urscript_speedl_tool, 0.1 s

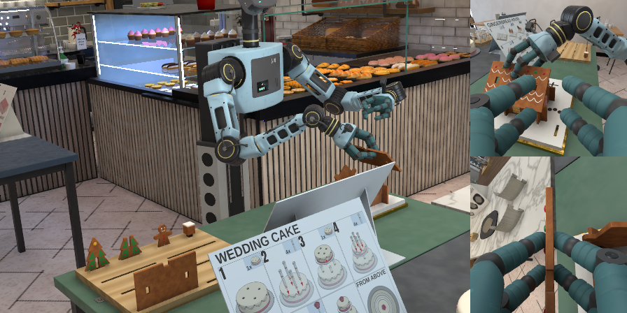R 409 569 1940, 82 54 -17, -56 70 -45, 1, tips 19 -8 131, 19 10 131, -19 9 131, -19 -8 130. L 455 490 2170, -57 15 -81, -82 -1 58, 23, tips 18 20 131, 19 -20 131, -19 -20 131, -19 20 131. Base. Camera 736, -1 28 96, 100 5 0

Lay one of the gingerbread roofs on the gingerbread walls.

speedl(in_tool([-0.015, 0.083, 0.012, 0.00, 0.00, 0.00]), a=5) # right
rq_move(255) # right
set_thumb([0.000, 0.000, 0.000]) # right
set_index([0.000, 0.000, 0.000]) # right
set_middle([0.000, 0.000, 0.000]) # right
set_ring([0.000, 0.000, 0.000]) # right
speedl(in_tool([0.000, 0.000, 0.000, 0.00, 0.00, 0.00]), a=5) # left
rq_move(201) # left
set_thumb([0.000, 0.000, 0.000]) # left
set_index([0.000, 0.000, 0.000]) # left
set_middle([0.000, 0.000, 0.000]) # left
set_ring([0.000, 0.000, 0.000]) # left
set_base([0.000, 0.000, 0.00])
